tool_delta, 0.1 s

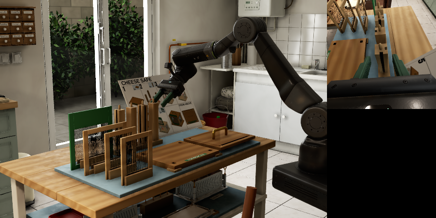R -22 350 1820, -56 58 -60, -73 0 69, 50. Base. Camera 535, 0 20 98, 100 0 0

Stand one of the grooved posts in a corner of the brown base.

R501501530499500501500 B500500500
